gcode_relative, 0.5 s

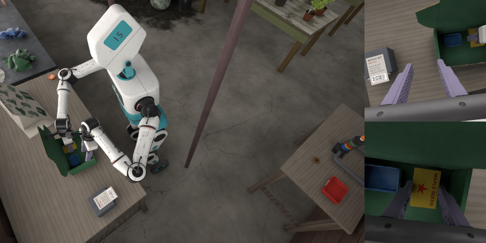R 536 -11 45, 20 0 -98, 2 -100 0, 54. L 430 212 270, 38 1 -93, 2 -100 0, 52. Base. Camera 278 771 1329, -34 -39 -85, -85 52 10

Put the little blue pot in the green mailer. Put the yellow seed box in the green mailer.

T1 G91 G1 X0.3 Y0.2 Z-21.7 A-0.1 B0.2 C0.0 S69.9
T2 G91 G1 X0.1 Y0.1 Z0.0 A-0.3 B0.4 C0.0 S45.8
